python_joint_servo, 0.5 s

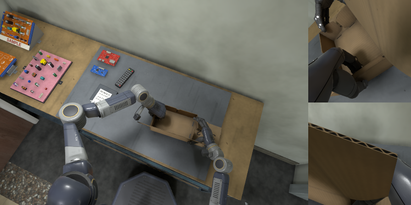R joints 75 20 -81 94 66 -45 -2, 509 -96 930, 12 72 -68, 97 6 23, 96, tips 14 -18 119, 22 112 120, 9 113 121, -14 114 118, -28 106 101. L joints 35 75 -98 70 105 -60 -61, 519 113 908, 1 13 -99, -3 99 13, 5, tips 17 -32 123, 23 -52 122, 6 -52 120, -10 -43 54, -22 -42 51. Torso joints 642. Base. Camera 196 -1 1949, 35 14 -93, 37 -93 0
right.servo_j([1.312, 0.348, -1.422, 1.644, 1.151, -0.786, -0.035])
right.gripper.move(0.096)
right.move_thumb(0.014, -0.018, 0.119)
right.move_index(0.022, 0.112, 0.120)
right.move_middle(0.009, 0.113, 0.121)
right.move_ring(-0.014, 0.114, 0.118)
right.move_little(-0.028, 0.106, 0.101)
left.servo_j([0.611, 1.318, -1.718, 1.222, 1.827, -1.044, -1.061])
left.gripper.move(0.005)
left.move_thumb(0.017, -0.032, 0.123)
left.move_index(0.023, -0.052, 0.122)
left.move_middle(0.006, -0.052, 0.120)
left.move_ring(-0.010, -0.043, 0.054)
left.move_little(-0.022, -0.042, 0.051)
torso.move(0.642)
base.move(0.000, 0.000, 0.000)

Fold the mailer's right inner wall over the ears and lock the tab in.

right.servo_j([1.305, 0.353, -1.420, 1.645, 1.134, -0.798, -0.003])
right.move_thumb(0.014, -0.025, 0.115)
right.move_index(0.021, 0.118, 0.117)
right.move_middle(0.005, 0.121, 0.117)
right.move_ring(-0.012, 0.121, 0.112)
right.move_little(-0.028, 0.116, 0.093)
left.servo_j([0.644, 1.322, -1.719, 1.239, 1.874, -1.040, -1.071])
left.gripper.move(0.013)
left.move_thumb(0.016, -0.031, 0.124)
left.move_index(0.023, -0.062, 0.125)
left.move_middle(0.006, -0.064, 0.125)
left.move_ring(-0.010, -0.041, 0.063)
left.move_little(-0.021, -0.039, 0.059)
base.move(0.000, 0.000, -0.001)
